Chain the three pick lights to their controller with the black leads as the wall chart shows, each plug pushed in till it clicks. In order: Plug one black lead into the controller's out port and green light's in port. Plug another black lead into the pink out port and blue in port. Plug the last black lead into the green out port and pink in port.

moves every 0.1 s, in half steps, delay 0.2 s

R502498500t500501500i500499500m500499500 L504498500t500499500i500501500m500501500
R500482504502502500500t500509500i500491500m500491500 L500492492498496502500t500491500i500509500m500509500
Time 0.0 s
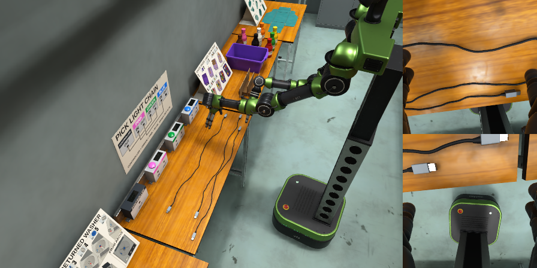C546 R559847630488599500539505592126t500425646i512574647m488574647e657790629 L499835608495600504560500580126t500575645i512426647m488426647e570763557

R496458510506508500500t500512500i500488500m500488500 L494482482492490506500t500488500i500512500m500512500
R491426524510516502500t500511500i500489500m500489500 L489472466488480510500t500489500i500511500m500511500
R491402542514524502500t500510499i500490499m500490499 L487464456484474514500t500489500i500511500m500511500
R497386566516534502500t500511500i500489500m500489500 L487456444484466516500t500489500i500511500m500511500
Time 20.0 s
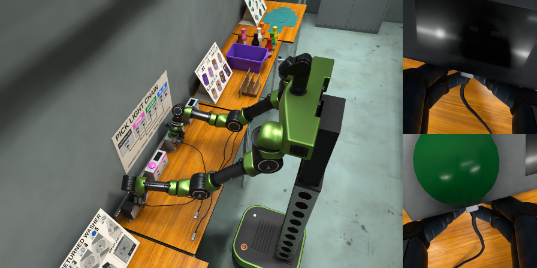C546 R440853580506600508550490586008t500487644i512513646m488512646e529802569 L396853469498599485527515595008t500512643i512486646m488488646e479797456

hold
R501498502 L499496503
R508498499 L506496499
R510498498 L508496499
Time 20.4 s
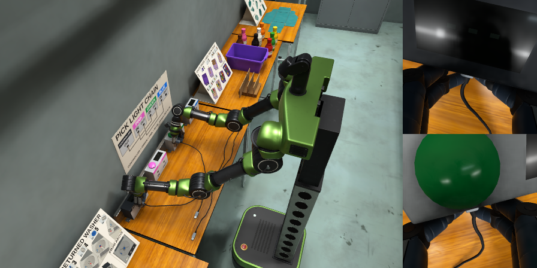C546 R440853580506600508550491586008t500487644i512513646m488512646e529802569 L397853469497599485527515595008t500512643i512486647m488488646e479798456

hold
hold
hold
hold
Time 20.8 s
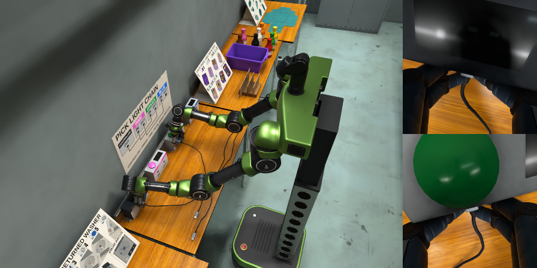C546 R440853580505600508550491586008t500487644i512513646m488512646e531804569 L397853469497599485527515595008t500512643i512486647m488488646e481800455

R504498500t500508497i500491497m500492497 Lt500485493i500514494m500512495
Rt500501500i500499500m500500501 L503496501t500499499i500502498m500500499
Rt500499500i500502500m500502500 Lt500514502i500488500m500486501
R504496500t500497500i500503500m500503500 L503494501t500520502i500484500m500482501
R511486500t500496499i500503499m500504499 L508486499t500520502i500483501m500481501
R523474503t500492500i500508500m500508500 L516478497t500510500i500491500m500490500
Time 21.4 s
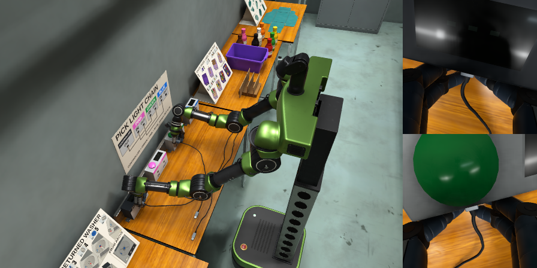C546 R441853580505600508550491586012t500485645i512515646m488514646e531804569 L397853469497599485527515595020t500518644i512481646m488482646e481800455

R546458511502500504500t500485500i500514500m500515500 L533464495501498502500t500503500m500497500
R571450524503502507500t500487501i500513501 L549454492502494506500
R601446544509514516500m500510500 L574448490505480511500
R625450560515528526500 L596448490506466519500
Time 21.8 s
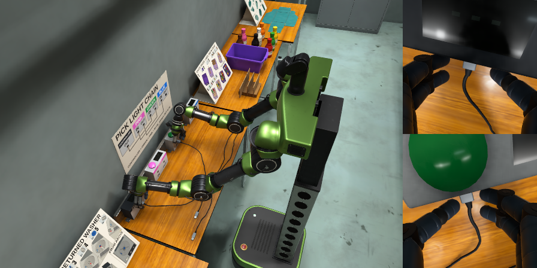C546 R444849580504600508550491586033t500474645i512525646m488524646e535808569 L399850469496599486527515595047t500532645i512469647m488469647e484803455

R644460571523542534500t500498500 L609456490508452523500
R651470579529554538500 L615464494507442525500
R653480583533562536500 L613474495506436524500
R651488584533570532500 L611482496507432521500
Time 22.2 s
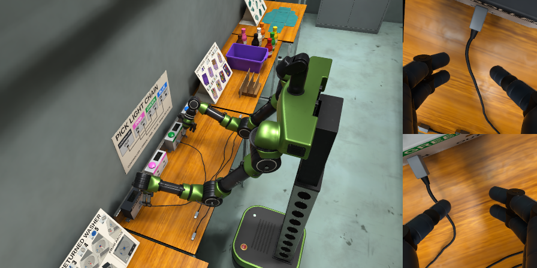C546 R463841590491598517564492577045t500468645i512530647m488531646e558822566 L413842467488598487507514599046t500532645i512469646m488469647e502817453

R649492584525574522500 L607490496507430517500
R648498587517578514500 L602496495507430510500
R647502590508578508500 L602500495505430507500
R645508590502580506500 L600504494506428504500
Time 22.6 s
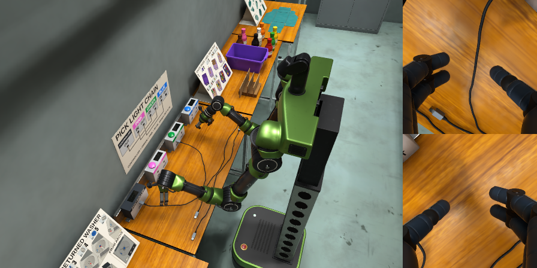C546 R487839603486592537589495546046t500468645i512530647m488531646e581830559 L431839466482597485469509595046t500532645i512469646m488469647e523827453

R644512593497578503500 L602510494506428504500
R644518593495576504500 L605514492504428505500
R644524593493570503500 L611524490504430505500
R641532592493564503500 L613532489504432505500
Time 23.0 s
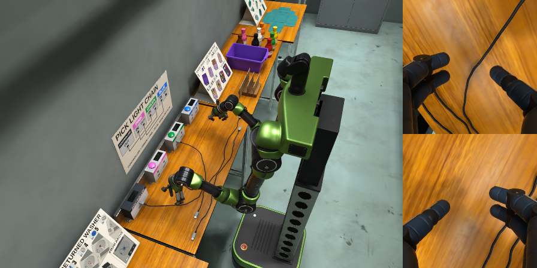C546 R510840618500592540600498505046t500468645i512530647m488531646e592831554 L447840465486597482434504575046t500532645i512469646m488469647e542830452

R630540586493552503500 L605542486502440506500
R615546577494542502500 L591550483502452506500
R589552562496526502500 L565554483502470504500
R563552547 L541552485501484502500
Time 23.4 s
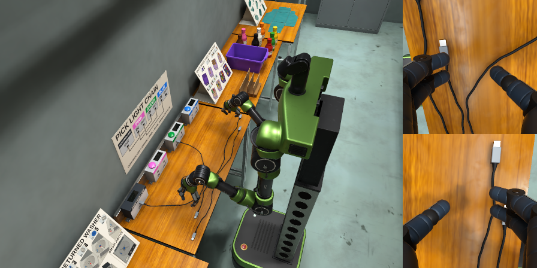C546 R533846632510594534596500471046t500468645i512530647m488531646e596831550 L464846463491597480411501546046t500532645i512469646m488469647e562830448

R536538528500506500500 L519536490
L508520492
hold
hold
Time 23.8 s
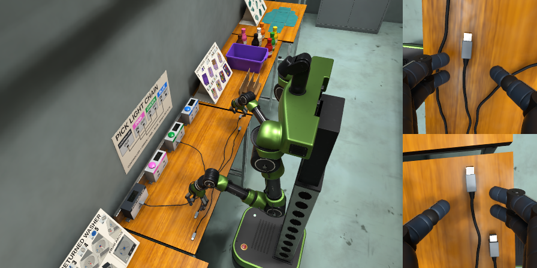C546 R543853640513594531593500463046t500468645i512530647m488531646e597831548 L471853461491597479407500537046t500532645i512469646m488469647e571829446

L502500499
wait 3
R501500497 L501500497
R498500496
hold
R501500497
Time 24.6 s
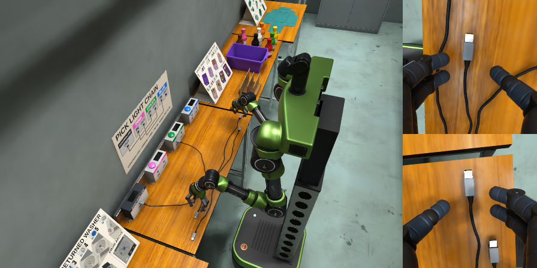C546 R543854640513594532593500463046t500468645i512530647m488531646e597831548 L471854461492597479407500537046t500532645i512469646m488469647e571829446

hold
hold
R505514507485500506500t500505500i500495500m500496500 L499514494509500496500t500495500i500505500m500505500
R509528516472500512500 L499528487518500492500
R512542523460500517500i500495500m500496500 L498542481527500491500t500495500i500505500m500506500
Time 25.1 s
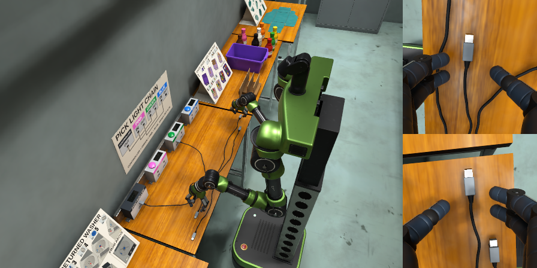C546 R543854640513594532593500463045t500468645i512530647m488531646e597831548 L471854461492597479407500537046t500532646i512469646m488469647e571829446

R510544524458500518500t500505500i500495500m500496500 L498546481528500490500t500495500i500505500m500506500
R510540519461500516500t500505500i500495500m500496500 L498542486525500492500t500495500i500505500m500506500
R508532514469500513500i500495500m500496500 L500534489521500493500t500495500i500505500m500506500
R506522508t500505500i500495500m500496500 L501524493t500495500i500505500m500506500
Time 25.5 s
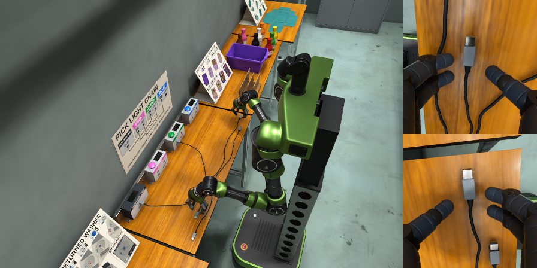C546 R544861642504599511593500463034t500474645i512524647m488526646e593831556 L471860459497600493407500537033t500526645i512475646m488476647e571829450

R503514503491500504500t500504500i500495500m500496500 L502516495t500495500i500505500m500506500
Rt500504500i500495500m500496501 L501510497502500499500t500495500i500505500m500506500
Rt500504500i500495500m500496501 L501504497t500495500i500505500m500506500
Rt500504500i500495500m500496500 Lt500495500i500505500m500506500
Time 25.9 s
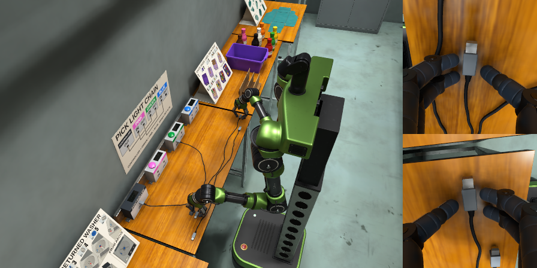C546 R544865644500600500593500463023t500480645i512518647m488521646e592831559 L470865458499600500407500537020t500519645i512481646m488483647e571829451

Rt500504500i500495500m500494500 Lt500495500i500505500m500506500
Rt500504500i500494500m500494500 Lt500500499i500505500m500501499
Rt500499500i500499500m500495500 Lt500496498i500503499m500505498
Rt500499500i500500499m500494500 Lt500487494i500508496m500511495
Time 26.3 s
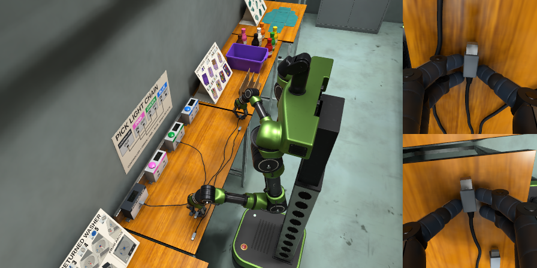C546 R544865644500600500593500463014t500483645i512514647m488516647e592831559 L470865458500600500407500537013t500516646i512485647m488487648e571829451

Rt500502500i500497499m500499500 Lt500479491i500513494m500516493
Rt500511496i500491497m500495497 Lt500479490i500514494m500517493
R502500499t500518493i500486495m500490495 Li500515494
Rt500520491i500484494m500486494
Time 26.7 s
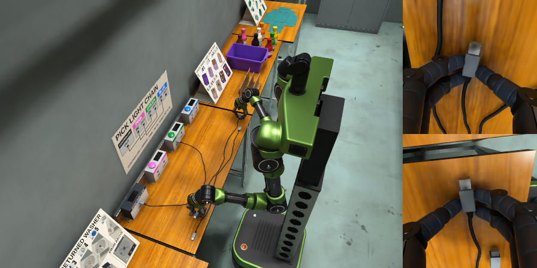C546 R544865644500600500593500463013t500483646i512513647m488513647e592831559 L470865458500600500407500537009t500513644i512487646m488489646e571829451

Rt500517492i500484493 Lt500482491i500515493
Lm500517492
hold
R499486498i500483493 L499486503
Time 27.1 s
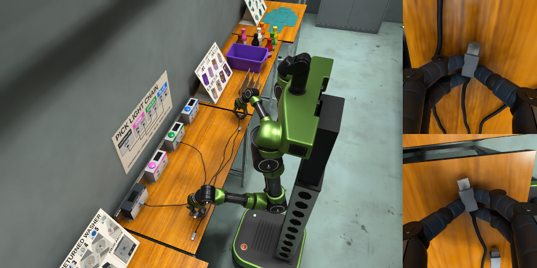C546 R544865644500600500593500463008t500486644i512512647m488512646e592831559 L470865458500600500407500537008t500513644i512487646m488489647e571829451

R493464499502500499500 L494464507
R477440501509490496500 L478436520493508503500
R453422507519476494500 L457418536482522508500
R430418510531462491500 L435412556471538514500
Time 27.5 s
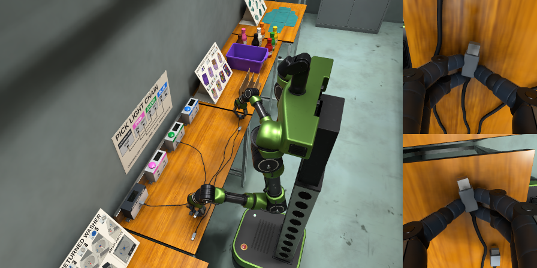C546 R544862644500600501593500463008t500486644i512512647m488512646e591830560 L470862459500600500407500537008t500513644i512487646m488489647e569829450

R413426511539450490500 L420420571463550520500
R405438512544442492500 L413432583461560525500
R403448511544436496500t500518492i500481491m500486494 L414446589464566528500
R402456509539432501500m500485494 L417456596471570528500
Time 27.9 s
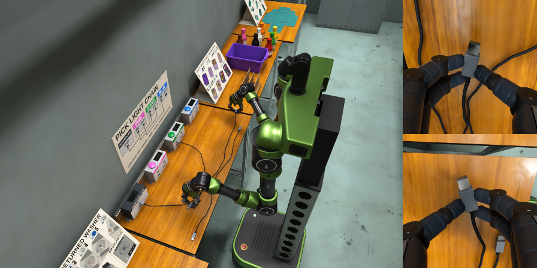C546 R533850646503598518599500483008t500487644i512512647m488512646e587830565 L459849467490598485417500555008t500513644i512487646m488489647e554831450

R401462507532428504500 L421464601480574524500
R396468505523426503500 L425470610488578518500
R390472503512422503500 L431478619494582511500
R385480495505420502500 L438486631498584505500
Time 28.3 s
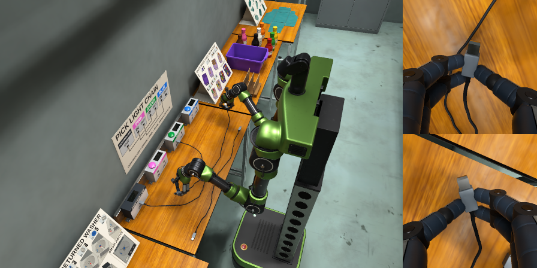C546 R516843648493592538598499521008t500487644i512512647m488512646e582829569 L445842483468592477444502583008t500513644i512487646m488489647e542830454

R380486488501420502500 L449496639500584500500
R378496474500422500500 L463508648502580499500
R376512459500424500500 L478522653502574499500
R385532449500434500500 L490536645502562499500
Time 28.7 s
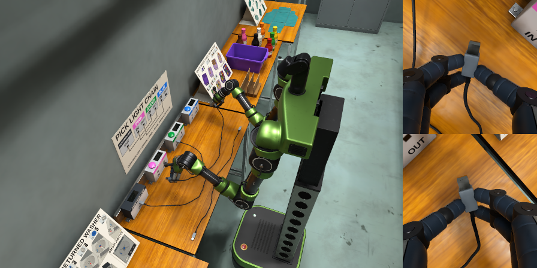C546 R497840648476591535579498561008t500487644i512512647m488512646e572824579 L435840504458590492487503599008t500513644i512487646m488489647e529828461

R403552446500450500500 L498552629502544499500
R428562454500468500500 L500560602502526499500
R451564467 L500562572
R471548482 L501550543502506499500
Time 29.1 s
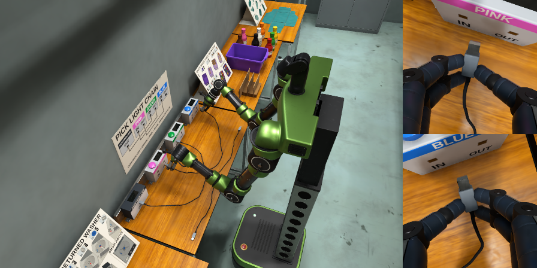C546 R478846640466591525554497584008t500487644i512512647m488512646e564821582 L432846528458591505520503598008t500513644i512487646m488489647e522825468

R487530490 L500530520
hold
hold
hold
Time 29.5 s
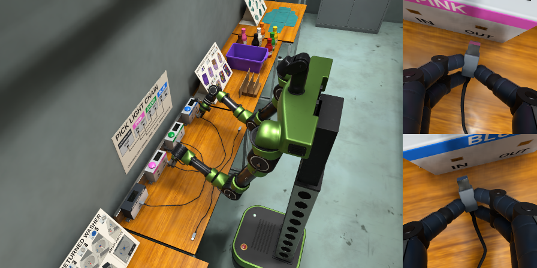C546 R473854637465591523550497587008t500487644i512512647m488512646e563821582 L432854536459591507524503597008t500513644i512487646m488489647e522824469

Ri500480491
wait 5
R496498500495502489500 L499498498495500487500
R492498501492504475500 L496500500488500477500
R488496503488506466500 L490498502483502466500
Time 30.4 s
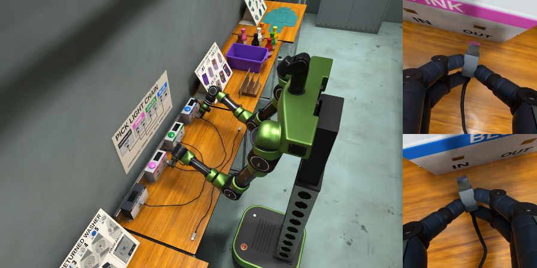C546 R473854637465591523550497587008t500487644i512512647m488512646e563820582 L432854536459591507524503597008t500513644i512487646m488489647e521824469

R486496504487506460500 L489498505480502463500
R484494504487506460500 L487494505479502461500
R484490503487506460500 L489492505479502461500
R484488504487506464500 L486490504482502464500
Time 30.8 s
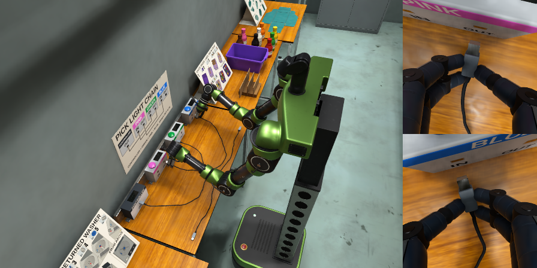C546 R471854638483597518551494586008t500487644i512512647m488512646e553814588 L431854536475597499525507596008t500513644i512487646m488489647e510818476

R484488504489504470500t500517493i500480490 L486490504485502470500
R489492500493502479500 L490492502489500479500
hold
R499496498 L499496498498500496500
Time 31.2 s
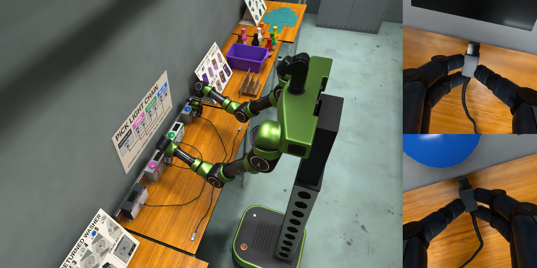C546 R469853639503599511552489585008t500486645i512512647m488512646e543804594 L429853537494599489528512595008t500513644i512487646m488489647e499809482

hold
hold
hold
R499498498 L497500499
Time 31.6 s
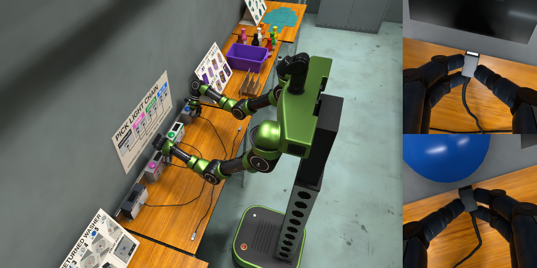C546 R468853639506599510552488585008t500486645i512511647m488511646e542803594 L428853537498599487528513595008t500513644i512487646m488489647e498808483

R496498500 L494500502
R491498499 L491500504
R489498500 L489498505
R487498501 L489498505
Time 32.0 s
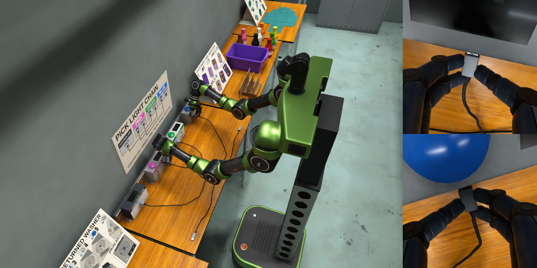C546 R468853639506599510552488585008t500486645i512511647m488511646e541802594 L428853537498599488528513595008t500513644i512487646m488489647e497808483

R486498504 L488496503
R486496504 L486498504
R484496504501500502500 L483498505
R483498505 L481498506
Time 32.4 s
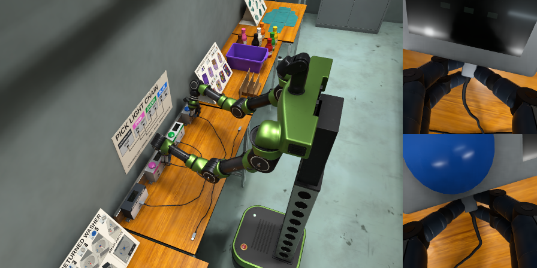C546 R466853640506599510552488585008t500486645i512511647m488512646e540800595 L426853538498599487529513595008t500513644i512486646m488489647e496806484

R481498506 L481496506
R481498506 L481496506
hold
L483498505
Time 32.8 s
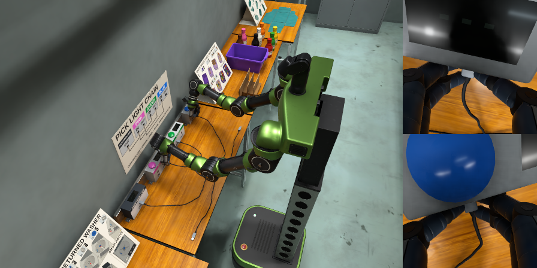C546 R465853640506599510552488585008t500486645i512511647m488512646e538798596 L425853539498599487529513595008t500513644i512486646m488489647e494804485

hold
hold
hold
R499496498 L497498499
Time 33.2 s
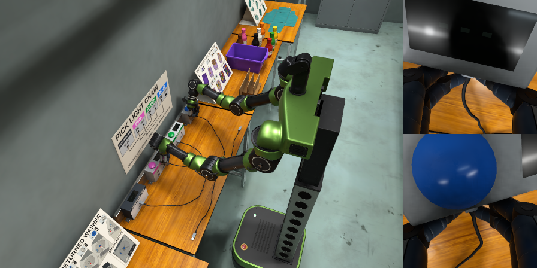C546 R464853640506599510552488585008t500486645i512512647m488512646e538797597 L424853539498599487528513595008t500513644i512486646m488489647e493803485

R507496495 L505498496
R508496494 L507498495
hold
hold
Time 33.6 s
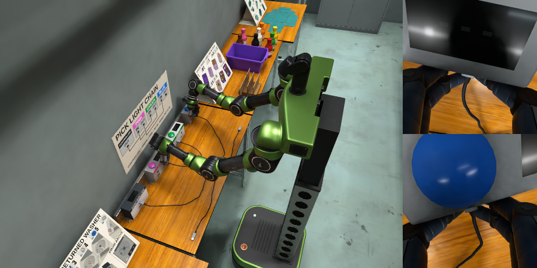C546 R464853640506599510552488585008t500486645i512511647m488512646e539799596 L424853539498599487528513595008t500513644i512486646m488489647e494804485

hold
Ri500479489m500487494
hold
hold
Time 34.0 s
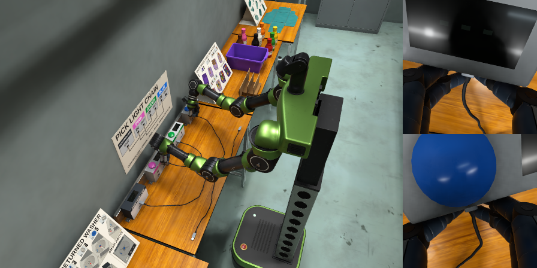C546 R464853640505599510552488585008t500486645i512511647m488511646e539800596 L424853539497599488528513595008t500513644i512486646m488489646e495805484

hold
R505498496t500513495i500484493m500490496 Li500515494m500516493
R503498497t500505498i500494498m500497499 L503498497t500490496i500507497m500508496
Rt500499500i500501500m500501500 L501498497t500507500i500494499m500492499
R503496497t500498500i500502500m500502500 L503496497t500518501i500484500m500482500
R508488494t500497500i500503500m500503500 L509484492t500520502i500483501m500480501
R516476491t500496500i500504500m500504500 L516472482i500487501m500485501
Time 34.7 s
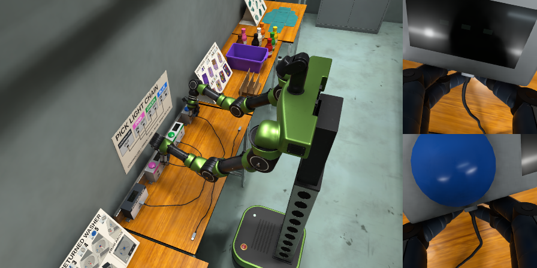C546 R464853640505599510552488585011t500484645i512513647m488512646e539800596 L424853539498599488529513595013t500515644i512484646m488486646e495805484

R530462485502502504500t500488500i500513499m500513500 L529458461501500502500t500506500m500493500
R547452478503504507500t500486500i500516499m500516500 L539450438503496507500t500501500i500498500m500498500
R569450468510516518500i500513500 L552448404505484517500
R587450459517528525500m500508500 L560450376509470531500
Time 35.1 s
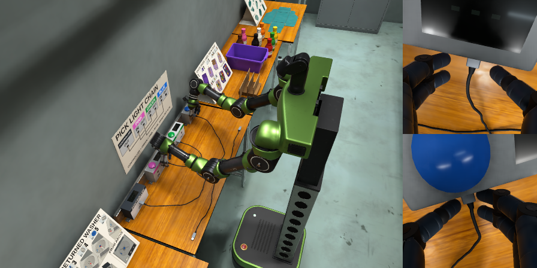C546 R467849639504599511552489584027t500476645i512521647m488520646e543804594 L427849536497599488528513595047t500533645i512469647m488469647e499809481

R600458453523542534500 L567460356509456542500
R602466448526550537500 L570470348508446549500
R602476448528556534500 L569480346505438548500
R598484449528560529500 L567486347502432545500
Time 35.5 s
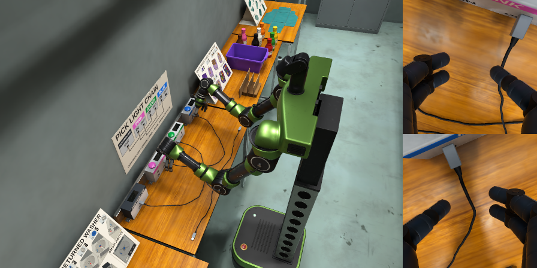C546 R480842633493598520567490574045t500468645i512530647m488531646e560820581 L436842517481598491510511599047t500532646i512469647m488469647e518823467

R599490451523564523500 L563492347500424535500
R601494451515566515500 L562498345499420524500
R603500452508570509500 L561502341501418513500
R604504453503572507500 L561506341503418507500
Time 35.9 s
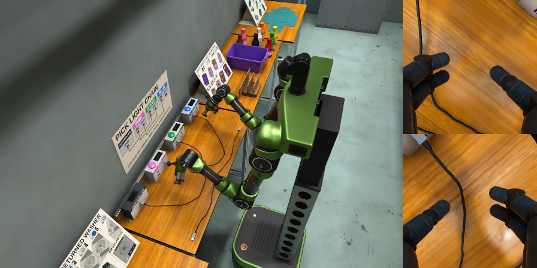C546 R496839626487592537588493546045t500468645i512530647m488531646e580829564 L446839492464592482470507595047t500532646i512469647m488469647e542830454

R604510453500572504500 L561512341505420502500
R609516454496572506500 L561518341506422499500
R612524452493570505500 L560526340508428499500
R616532455492568506500 L557532343510434498500
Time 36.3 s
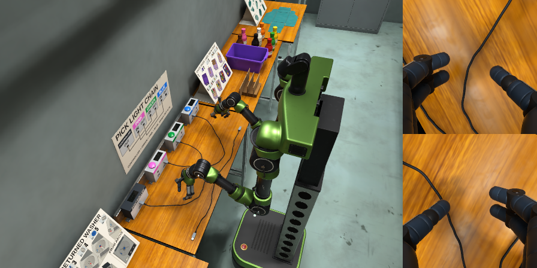C546 R513840618499591542600497508045t500468645i512530647m488531646e594831552 L456840466472591470432503573047t500532646i512469647m488469647e558831449

R607542461492558506500 L553540354508444499500
R594550471492546506500 L545546370506456499500
R569554484494530502500 L533552399504472500500
R548550495496516502500 L521552426
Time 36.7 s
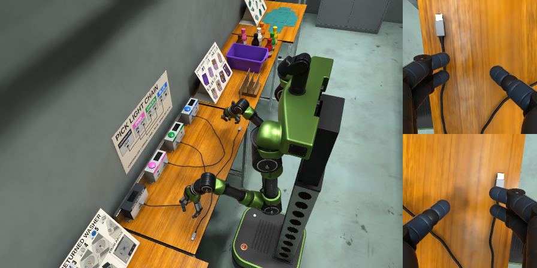C546 R531846611510593535596500473045t500468645i512530647m488531646e609829543 L465846442484593468411500545047t500532646i512469647m488469647e568829451

R526536500 L511540459
L504522479
hold
hold
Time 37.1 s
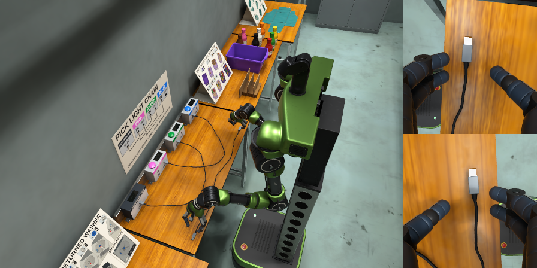C546 R538853610512594532593500463045t500468645i512530647m488531646e615828538 L468853430487594469407499537047t500532646i512469647m488469647e572828454

R502500499
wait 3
L503500501
hold
hold
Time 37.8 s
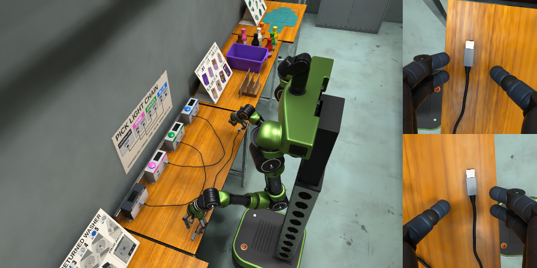C546 R538854610513594532593500463045t500468645i512530647m488531646e615827538 L468854430487594468407500537047t500532646i512469647m488469647e572828455

hold
R505514507485500506500t500504500i500495500m500496500 L499514494515500494500t500496500i500504500m500504500
R511530515470500511500m500495500 L497530488529500487500t500495500i500505500m500505500
R513542521459500515500t500504500i500495500 L496542484540500483500t500495500i500505500m500505500
R513546521455500517500t500504500i500495500m500495500 L495546483545500483500t500495500i500505500m500505500
R512540517461500516500t500504500i500495500m500495500 L496542486539500485500t500495500i500505500m500505500
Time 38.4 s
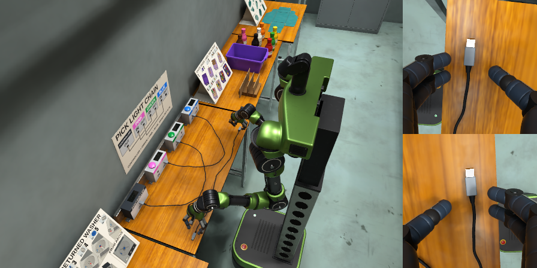C546 R539857611509597523593500463039t500471645i512527647m488527646e611828537 L468857429491597477407500537040t500529646i512472647m488472647e568829456

R510534513469500513500t500504500i500495500m500495500 L498534490532500489500t500495500i500505500m500505500
R508524508t500504500i500495500m500495500 L500524496t500495500i500505500m500505500
R504516505t500504500i500495500m500495500 L501514497509500496500t500495500i500505500m500505500
Rt500504500i500495500m500495500 Lt500495500i500505500m500505500
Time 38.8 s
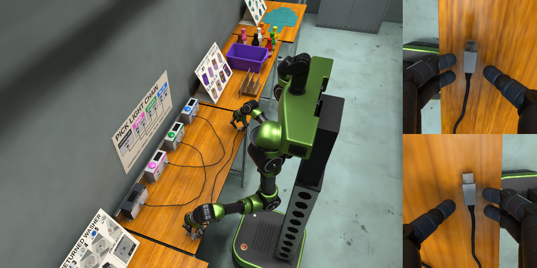C546 R541863613501600502593500463029t500476645i512521647m488522646e605829537 L467864428499600498407500537028t500523646i512478647m488478647e560830455

Rt500504500i500495500m500495500 Lt500495500i500505500m500505500
R502500499t500504500i500494500m500495500 L502500499t500495500i500505500m500505500
Rt500504500i500494500m500495500 Lt500495500i500505500m500505500
Rt500504500i500494500m500495500 Lt500495500i500505500m500505500
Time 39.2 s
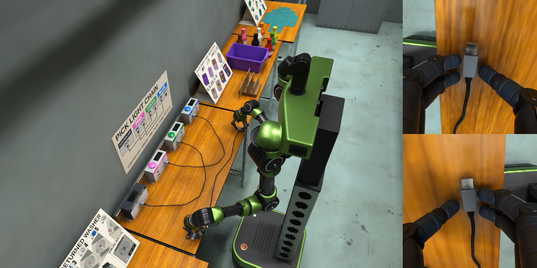C546 R541865614500600500593500463018t500480645i512516647m488516646e604829538 L467865428500600500407500537017t500517646i512483647m488483647e560830455

Rt500499500i500499499m500495500 Lt500500499i500500499m500503500
Rt500499500m500495500 Lt500492496i500506497m500506497
Rt500508497i500493497m500495498 Lt500484493i500512495m500512495
Rt500517493i500487495m500491495 Lt500478489i500517493m500516492
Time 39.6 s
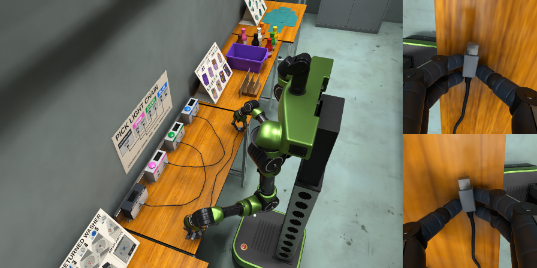C546 R541865614500600500593500463013t500482646i512512647m488512647e604829538 L467865428500600500407500537013t500516646i512485647m488486647e560830455

Rt500517493i500487495m500491495 Lt500483493i500514495m500513495
Rt500514495
Ri500487495 Li500515494m500513494
Rt500513495m500490496 Lt500484493m500514494
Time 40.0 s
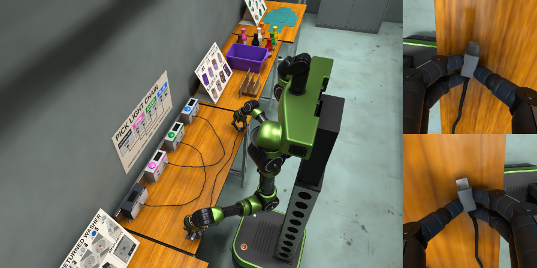C546 R541865613500600500593500463009t500485644i512511646m488511646e604829538 L467865428500600500407500537009t500512644i512486646m488487646e560830455

Ri500486495
R497486499t500514494i500486494 L499486503t500483492i500516494
R491462499t500515494 L493460509i500517493m500515493
R470438502508492499500i500485494m500489496 L473434524493508503500t500482491
